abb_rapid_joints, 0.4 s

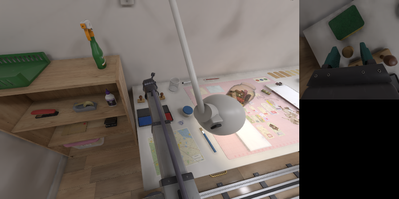R joints -89 165 170 -11 -55 -161, 86 839 62, 16 57 -81, 96 -28 0, 56. Torso joints 492. Base. Camera -30 247 619, 12 65 -75, 98 -19 0
MoveAbsJ [-89.5,164.7,170.2,-11.1,-55.4,-161.0], vmax, fine, tool0;
g_MoveTo 55.8;
Set_torso [492.0];
Set_base [0.0,0.0,0.0];

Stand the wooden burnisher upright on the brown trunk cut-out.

MoveAbsJ [-89.1,173.7,179.1,-8.9,-60.6,-162.6], vmax, fine, tool0;
Set_base [0.2,0.0,0.0];
